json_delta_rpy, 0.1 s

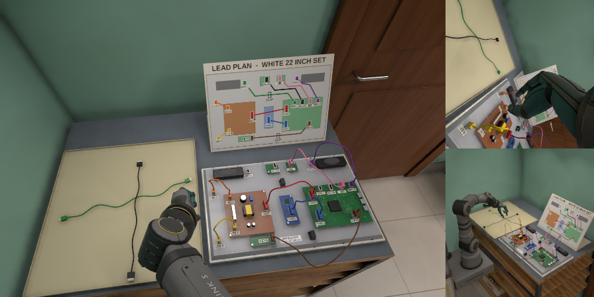R 428 123 1023, 11 -37 -92, 98 17 5, 11, tips 13 22 104, 12 56 106, 5 36 62. Base. Camera 178 89 1601, 58 -7 -81, -12 -99 0

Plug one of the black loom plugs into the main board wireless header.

{"arm": {"position": {"x": 0.0, "y": 0.5, "z": -0.1}}, "base": {"forward": -9.7, "left": 24.4, "turn_left": 0.0}}
